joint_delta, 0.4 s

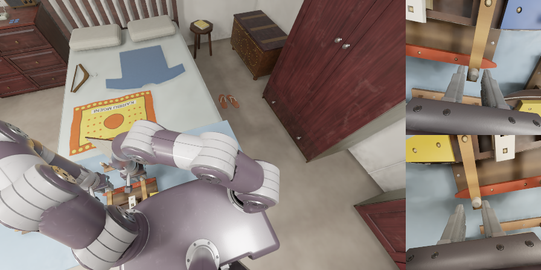R joints -57 50 30 68 0 31 57, 307 196 129, 0 0 -100, -1 100 0, 30. L joints 35 44 29 109 7 -2 -41, 306 362 106, 0 0 -100, -1 100 0, 30. Torso joints 831. Base. Head -18 60. Camera 6 -16 910, 47 -16 -87, -31 -95 0

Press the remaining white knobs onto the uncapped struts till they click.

R587388569628500417413506 L402503355641564504534506 B500500500
